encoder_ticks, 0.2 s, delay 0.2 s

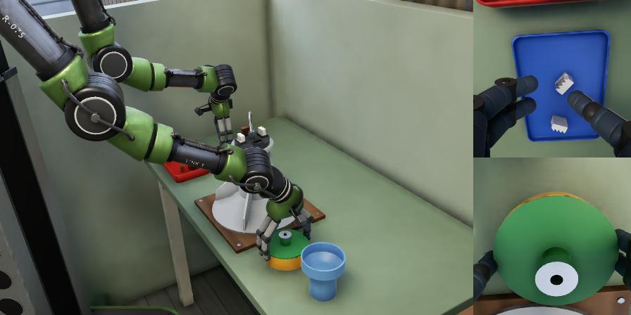R joints -19 21 41 21 -24 151, 571 -36 44, 0 0 -100, -85 -53 0, 100, tips 0 -57 145, 12 60 147, -12 60 147. L joints 32 2 73 -41 -73 -87, 366 481 75, -1 -1 -100, -39 92 0, 28, tips 0 23 145, 12 -21 147, -12 -22 147. Torso joints 758. Base. Camera 580 -921 759, -11 87 -47, 99 8 -8
1832,2286,2512,2284,1780,3765,100,0,-57,145,12,60,147,-12,60,147,2413,2067,2879,1576,1220,1057,28,0,23,145,12,-21,147,-12,-22,147,758,0,0,2048

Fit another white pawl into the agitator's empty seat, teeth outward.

1832,2284,2517,2282,1778,3767,85,0,-37,146,12,45,148,-12,46,148,2432,2216,2638,1543,1392,1009,28,0,23,145,12,-21,147,-12,-22,147,758,0,0,2048
